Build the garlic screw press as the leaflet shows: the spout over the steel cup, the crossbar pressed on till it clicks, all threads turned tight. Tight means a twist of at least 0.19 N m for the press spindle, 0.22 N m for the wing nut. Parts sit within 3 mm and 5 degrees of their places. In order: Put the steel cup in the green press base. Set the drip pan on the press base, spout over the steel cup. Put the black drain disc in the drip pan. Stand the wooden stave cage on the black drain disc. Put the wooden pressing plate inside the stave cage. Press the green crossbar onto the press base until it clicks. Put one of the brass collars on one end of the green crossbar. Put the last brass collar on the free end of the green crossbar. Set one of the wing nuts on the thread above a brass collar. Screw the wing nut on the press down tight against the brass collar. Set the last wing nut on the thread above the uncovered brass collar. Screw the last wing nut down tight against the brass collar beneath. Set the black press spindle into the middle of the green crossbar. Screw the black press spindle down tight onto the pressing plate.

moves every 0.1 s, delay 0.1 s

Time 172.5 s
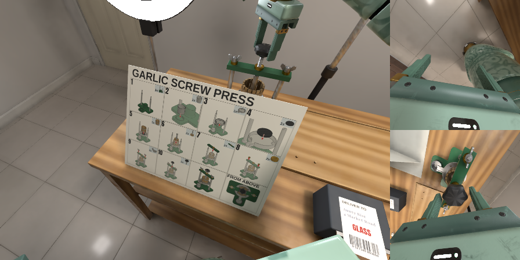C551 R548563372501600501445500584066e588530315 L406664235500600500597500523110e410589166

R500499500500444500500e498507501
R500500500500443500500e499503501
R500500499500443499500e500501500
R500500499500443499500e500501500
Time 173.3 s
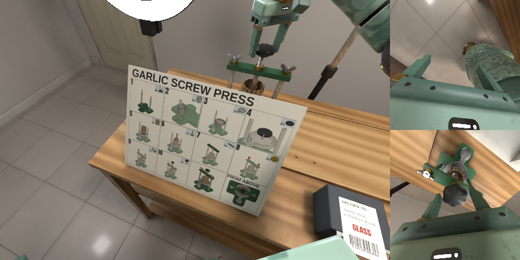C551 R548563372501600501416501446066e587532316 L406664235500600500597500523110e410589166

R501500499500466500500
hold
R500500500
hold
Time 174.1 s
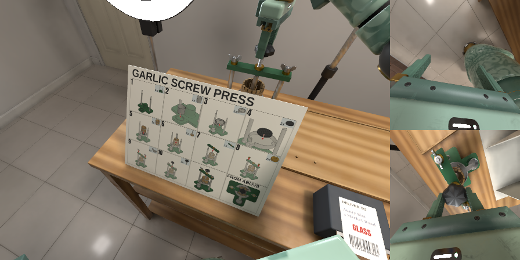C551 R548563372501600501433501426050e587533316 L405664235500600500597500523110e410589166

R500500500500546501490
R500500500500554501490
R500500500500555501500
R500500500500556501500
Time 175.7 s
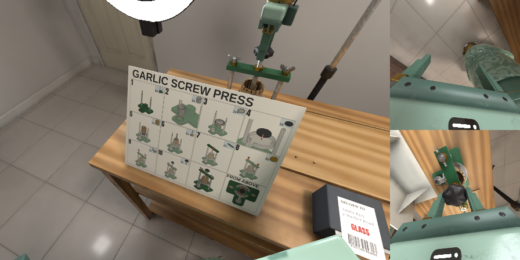C551 R548564372500600499572500569050e588514312 L405665235500600500597500523110e410590166

R499501500501555500500
R499501500501556500500
R499501500501555500500e499494498
R500501500501555499500e500500500
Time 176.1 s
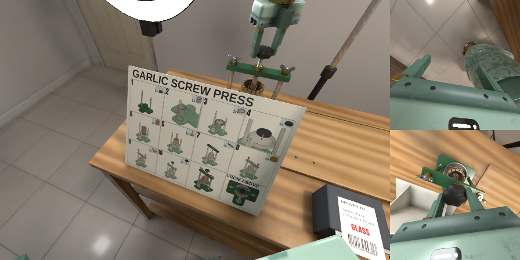C551 R548564372500600500600500506050e587510311 L405665235500600500597500523110e410590166

R500501500501555500500e502502500
R500501500501555500500e502502500
R500501500500555500500
R500501500500556500500e500500500
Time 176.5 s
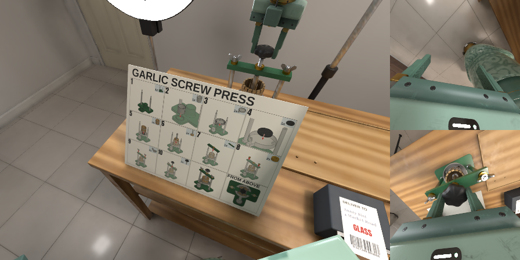C551 R548564372500600500566500425050e587509310 L406664235500600500597500523110e410589166

R500501500500551500500
R500501500500533500500
R500500500500513500500
hold
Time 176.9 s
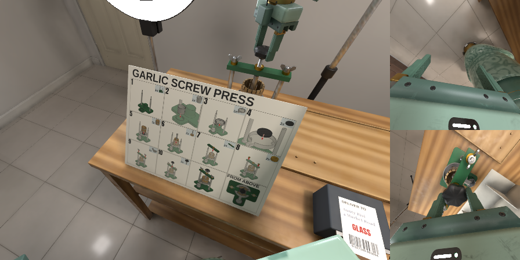C551 R548564372500600500531500405050e587509310 L406664235500600500597500523110e410589166

hold
R500500500500482500516
R500500500500464500500
R500500500500452500500
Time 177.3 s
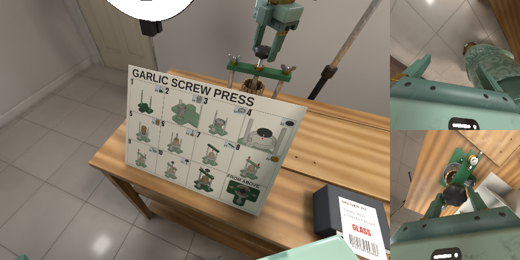C551 R548564372500600500554500416066e587510311 L406664235500600500597500523110e410589166

R500500499500446499500
R500499499500443499500
R500499500500444500500
R501500500500443500500
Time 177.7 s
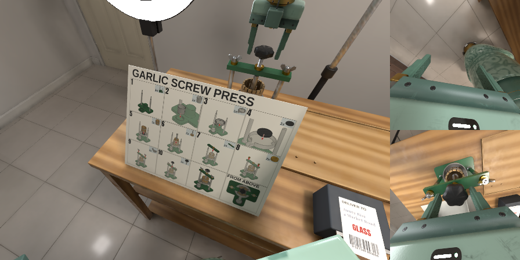C551 R548564372500600500598500481066e589516312 L406664235500600500597500523110e410589166

R501500500500443499500
R500499500500443499500
R499499500500443499500
R500500499500443500500
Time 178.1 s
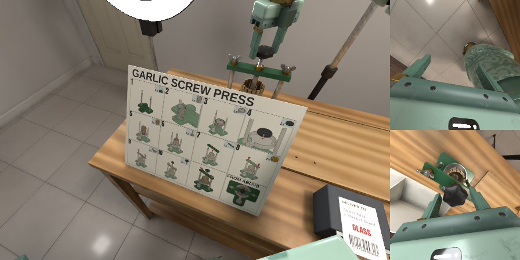C551 R548564372501600501573499568066e589521313 L406664235500600500597500523110e410589166

R500500499500443500500
R500500500500443499500
R500499500500443499500
R500499500500443499500
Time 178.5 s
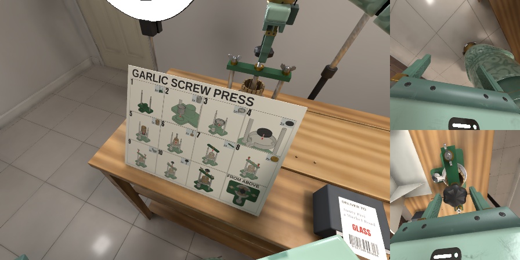C551 R548564372500600500499500600066e589527314 L406664235500600500597500523110e410589166

R500500499500442499500
R500500499500443499500
R500499500500443499500
R500499500500443500500
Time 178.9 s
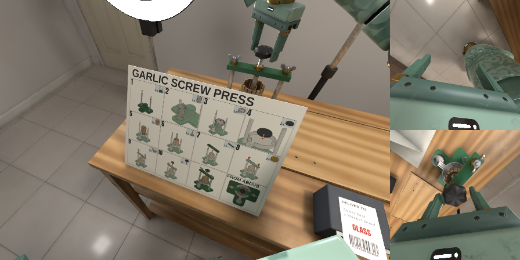C551 R548564372501600501433500574066e588532316 L406664235500600500597500523110e410589166

R500500500500443500500e499505501
R500500499500444499500e500500500
R500499499500443499500e500500500
R500499499500443499500e500500500
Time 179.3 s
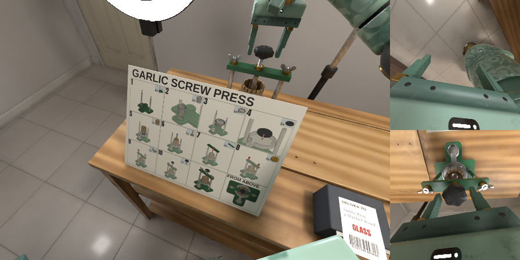C551 R548564372500600501400500500066e587533316 L406664235500600500597500523110e410590166

R500500500500443499500e500500500
R500499500500443499500e500499500
R500500500499447500500e499501500
R500499500500466500500
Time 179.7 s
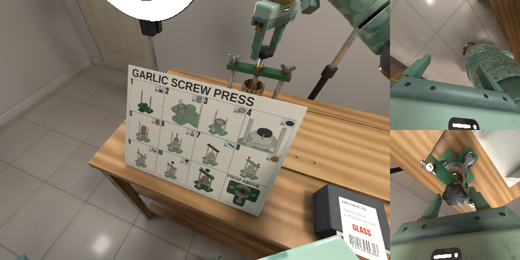C551 R548564372501600500431501427066e587533316 L406664235500600500597500523110e410589166

R500500499500487500500
R500500499
R500500500500500500500
R500499500
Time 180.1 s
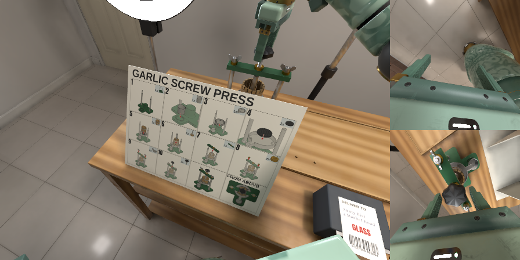C551 R548564372501600501440501420066e587534316 L405664235500600500597500523110e410590166

hold
hold
hold
R500499499
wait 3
R501500500500506500460
R501500500500514500460
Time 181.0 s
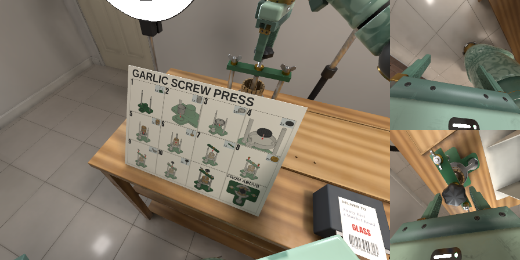C551 R548564372501600501438501422058e587534316 L406664235500600500597500523110e410590166

R500499500500530500460
R500500499500545501490
R500500499500553501490
R500500499500555501490
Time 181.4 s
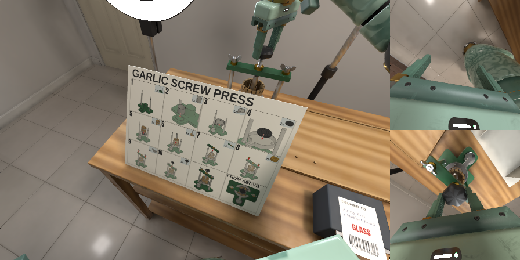C551 R548564372501600501409501459051e588530315 L406664235500600500597500523110e410590166

R500500499500556501500
R500500499500556501500
R500500499501555501500
R499500499501555501500
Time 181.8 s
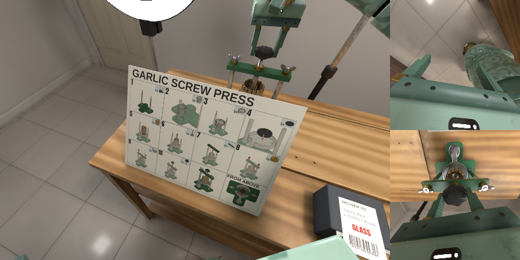C551 R548564372501600500407501538051e589524314 L406664235500600500597500523110e410590166

R499500499501555502500
R499500499501555502500
R499500499501555501500e502485495
R499500499502556501500
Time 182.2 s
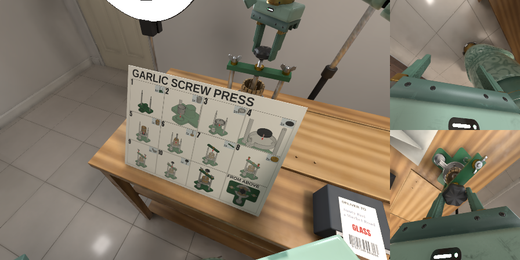C551 R548564372501600499473501596051e589519313 L405664235500600500597500523110e410590166

R499500499502555501500
R499500499502554501500
R500500499502555501500
R500500499502556500500
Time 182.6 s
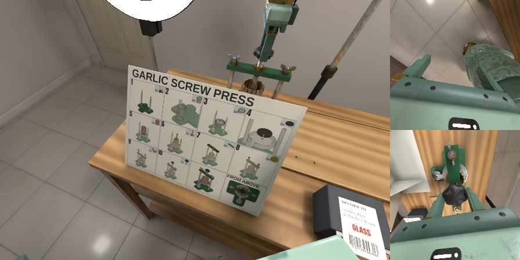C551 R548565372500600499542501591051e588514312 L405664235500600500597500523110e410590166

R500500499501555500500
R500500499501555500500
R500500499501555499500
R500500499500555499500e497496500
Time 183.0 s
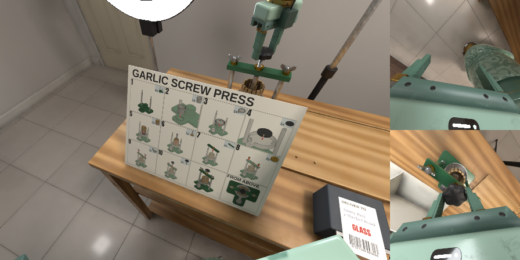C551 R548565372500600500597500524051e588510310 L405664235500600500597500523110e410590166

R500500499500556500500e500503502
R500500499500555500500
R500500499500555500500e500500500
R500500499500555500500e500502501
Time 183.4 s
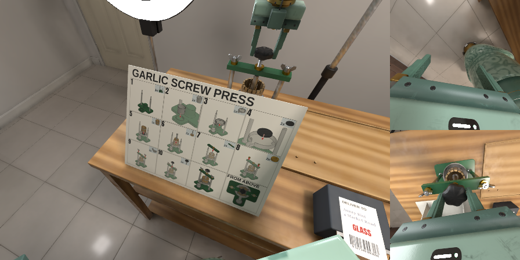C551 R548565372500600500589500454051e588510310 L406664235500600500597500523110e410589166

R500500499500555500500
R500500499500552500500
R500500499500534500500
hold
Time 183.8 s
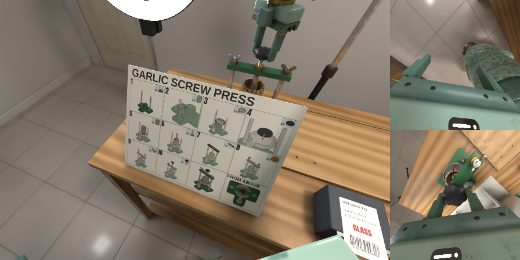C551 R548565372501600500533500406051e587508310 L406664235500600500597500523110e410589166

hold
hold
R501500500500502500516
hold
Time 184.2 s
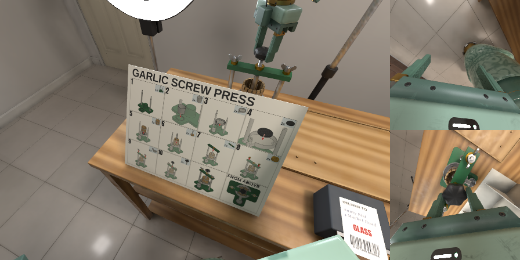C551 R548565372501600500532500405050e587508310 L406664235500600500597500523110e410589166

hold
hold
R499492499
R499479499
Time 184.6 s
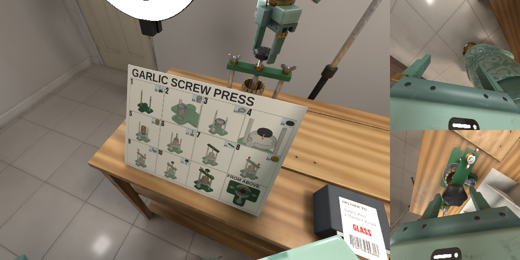C551 R548563371501600500530500405066e586507310 L406664235500600500597500523110e410589166

R500467499
R502460497
R504460491e504491493
R508468481
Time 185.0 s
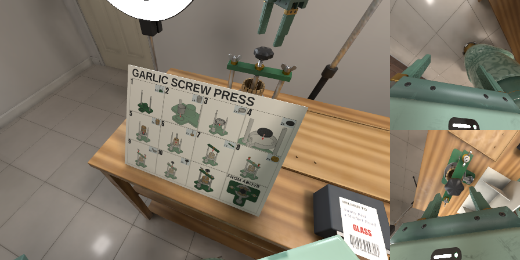C551 R549547369500600501530500405066e586502308 L406664235500600500597500523110e410589166

R512477474
R513484471
R512489473
R509492478
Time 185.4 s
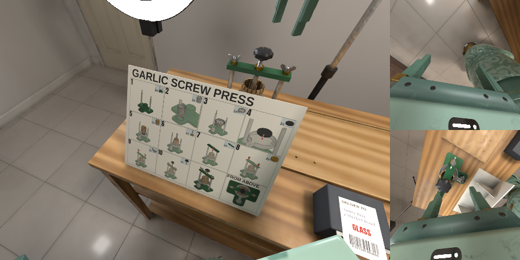C551 R553541359501600501530501405066e595499301 L406664235500600500597500523110e410589166

R506495486
R503498493
hold
hold
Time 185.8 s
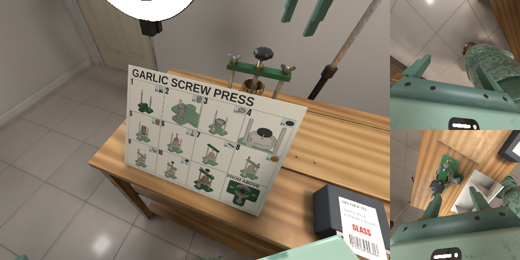C551 R555540356501600501530500405066e598498298 L406664235500600500597500523110e410589166

R500500500
hold
hold
R500500500
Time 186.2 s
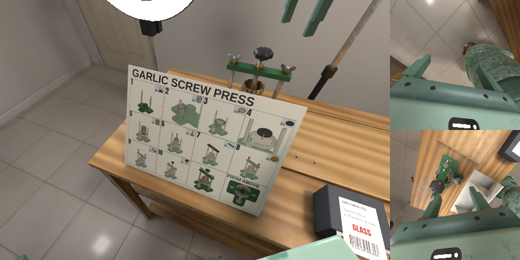C551 R555540356501600500530500405066e598498298 L406664235500600500597500523110e410589166

hold
R500500500
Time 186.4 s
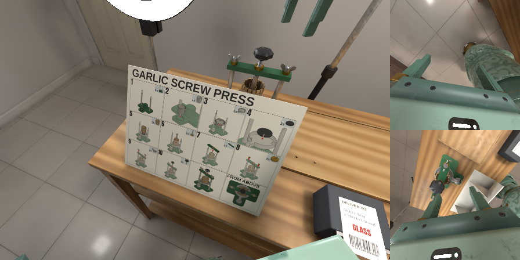C551 R555540356501600500530500405066e598498298 L406664235500600500597500523110e410589166

hold
hold
hold
hold
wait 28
done
